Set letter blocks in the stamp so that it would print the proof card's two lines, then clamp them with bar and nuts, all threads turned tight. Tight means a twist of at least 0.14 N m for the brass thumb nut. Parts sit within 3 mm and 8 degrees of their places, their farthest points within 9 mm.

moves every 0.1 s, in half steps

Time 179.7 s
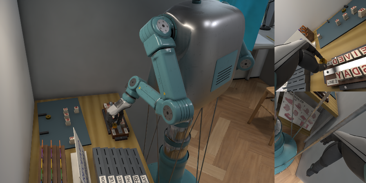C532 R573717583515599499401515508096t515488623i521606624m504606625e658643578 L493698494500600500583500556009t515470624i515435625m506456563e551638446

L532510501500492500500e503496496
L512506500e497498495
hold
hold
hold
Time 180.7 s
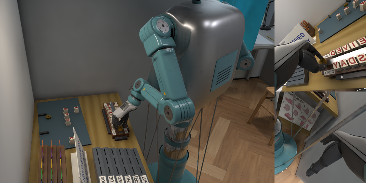C532 R573717583515599499401515508096t515488623i521606624m504606625e658643578 L497702494500600500581500559009t515470624i515435625m506456563e551638445

L500510500
L500508500
L500506500500502500500
L500504500500518500500
L500502500500538500500
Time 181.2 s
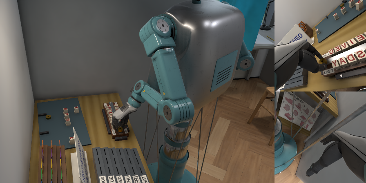C532 R573717583515599499401515508096t515488623i521606624m504606625e658643578 L497703495500600500586500551009t515470624i515435625m506456563e550637444

L500500500500546500500
L500500500500544500500e457466453
L500500500500528498500
hold
L500500500500502500500
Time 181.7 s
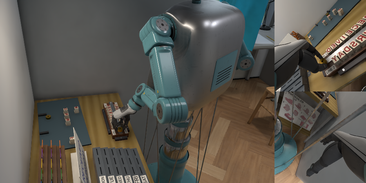C532 R573717583515599499401515508096t515488623i521606624m504606625e658642578 L497703495500600500596500528009t515470624i515435625m506456563e542631435

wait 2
L502500500t500491497i501509497m500499500
Lt500497499i500503499
Lt500501500i500499500m500501500
L504500501t500502500i500499500m500501500
L508496501t500502500i500499500
